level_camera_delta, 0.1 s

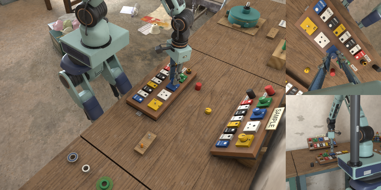R 151 690 738, 1 100 0, -44 1 90, 25. Base. Camera 777, 1 74 68, 100 -2 0

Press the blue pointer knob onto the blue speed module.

R500503500500501500489 B500500500
